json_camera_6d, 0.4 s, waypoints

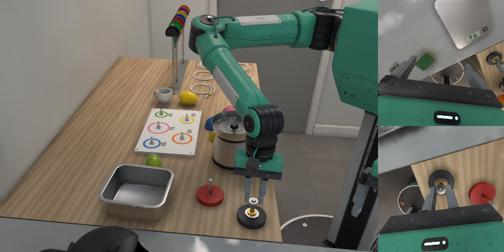R 163 180 880, -3 91 41, -98 -10 16, 23. L 344 171 592, -1 86 52, -69 -38 62, 110. Camera 1579, 1 -86 -52
{"right": {"position": [0.163, 0.180, 0.880], "rotation": [-0.185, 0.393, -0.901, -0.982, -0.103, 0.157], "gripper": 0.023}, "left": {"position": [0.344, 0.171, 0.592], "rotation": [-0.728, 0.352, -0.589, -0.686, -0.380, 0.620], "gripper": 0.110}}

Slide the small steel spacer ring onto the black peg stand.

{"right": {"position": [0.162, 0.204, 0.895], "rotation": [-0.185, 0.392, -0.901, -0.982, -0.102, 0.157], "gripper": 0.014}, "left": {"position": [0.343, 0.171, 0.592], "rotation": [-0.728, 0.351, -0.589, -0.686, -0.380, 0.621], "gripper": 0.110}}
